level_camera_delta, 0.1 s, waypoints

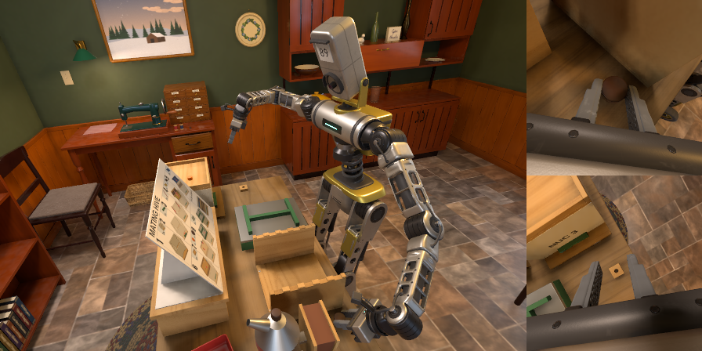R -188 552 1298, -40 91 3, 7 0 100, 34. L 188 797 501, -51 70 49, 69 0 72, 31. Base. Camera 826, -3 51 86, 100 5 0

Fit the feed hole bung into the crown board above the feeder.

R500500500500500500500 L510430500501500501469 B500500500
